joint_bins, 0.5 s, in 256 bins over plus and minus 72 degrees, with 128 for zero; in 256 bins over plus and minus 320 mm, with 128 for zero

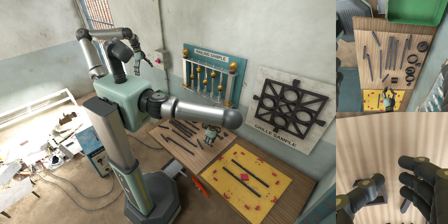R joints 80 73 -112 112 -61 -14 -41, 383 -395 73, 0 1 -100, -97 23 0, 17, tips 0 -18 145, 23 17 147, 0 17 146, -23 17 147. L joints -17 135 39 119 -63 46 -34, 444 244 488, 5 -17 -98, 98 -17 8, 126, tips 0 76 145, 23 -74 147, 0 -74 147, -23 -74 147. Torso joints 839. Base. Camera -403 -732 1058, 57 53 -63, 61 -78 -10

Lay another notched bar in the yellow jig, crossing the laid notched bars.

128 89 134 118 119 128 159 35 128 128 128 128 128 128 128 128 128 128 128 128 128 128 128 128 128 128 128 255 128 128 128 128 128 128 128 128 128 128 128 128 128 128 128 128
